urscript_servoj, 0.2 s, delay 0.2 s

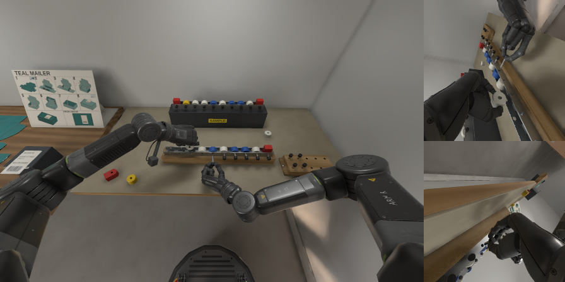R joints 68 32 -115 119 -31 -59 -4, 439 -5 64, 100 3 -6, -5 91 -40, 6, tips 15 35 124, 23 57 125, 6 56 125, -10 43 56, -22 42 51. L joints 58 41 -60 104 69 -54 -48, 518 93 106, 51 0 -86, 1 100 0, 17, tips 15 -24 124, 15 -67 125, 7 -45 62, -10 -43 56, -22 -42 51. Torso joints 295. Base. Head 0 45. Camera 93 0 585, 68 0 -73, 0 -100 0
servoj([1.1819, 0.5520, -2.0120, 2.0790, -0.5387, -1.0342, -0.0685]) # right
rq_move(239) # right
set_thumb([0.015, 0.035, 0.124]) # right
set_index([0.023, 0.057, 0.125]) # right
set_middle([0.006, 0.056, 0.125]) # right
set_ring([-0.010, 0.043, 0.056]) # right
set_little([-0.022, 0.042, 0.051]) # right
servoj([1.0039, 0.7232, -1.0543, 1.8113, 1.1997, -0.9345, -0.8422]) # left
rq_move(209) # left
set_thumb([0.015, -0.024, 0.124]) # left
set_index([0.015, -0.067, 0.125]) # left
set_middle([0.007, -0.045, 0.062]) # left
set_ring([-0.010, -0.043, 0.056]) # left
set_little([-0.022, -0.042, 0.051]) # left
set_torso([0.295])
set_base([0.000, 0.000, 0.0000])
set_head([-0.0013, 0.7833])

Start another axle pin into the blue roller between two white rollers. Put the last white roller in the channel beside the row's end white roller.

servoj([1.1834, 0.5579, -2.0117, 2.0735, -0.5408, -1.0225, -0.0629]) # right
rq_move(255) # right
set_thumb([0.015, 0.051, 0.118]) # right
set_index([0.022, 0.048, 0.122]) # right
set_middle([0.006, 0.049, 0.122]) # right
set_little([-0.021, 0.042, 0.051]) # right
servoj([1.0014, 0.7133, -1.0576, 1.8041, 1.1900, -0.9369, -0.8268]) # left
rq_move(249) # left
set_thumb([0.017, -0.043, 0.119]) # left
set_index([0.018, -0.049, 0.120]) # left
set_middle([0.007, -0.044, 0.063]) # left
set_little([-0.021, -0.041, 0.051]) # left
set_base([0.000, 0.000, -0.0001])
